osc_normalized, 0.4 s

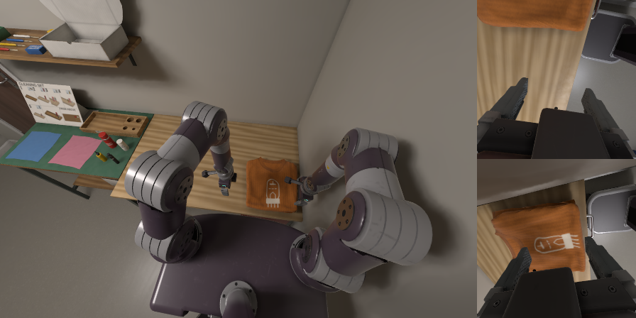R 357 -228 1035, 19 4 -98, -98 2 -19, 94. L 354 114 1035, 7 -1 -100, -100 1 -7, 94. Base. Camera 11 9 1829, 53 8 -85, 15 -99 0

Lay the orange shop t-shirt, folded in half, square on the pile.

[0.051, -0.002, 0.049, 0.000, 0.000, 0.000, -0.99, 0.052, 0.242, 0.053, -0.003, 0.079, -0.004, -1.00, 0.000, 0.000, 0.000]
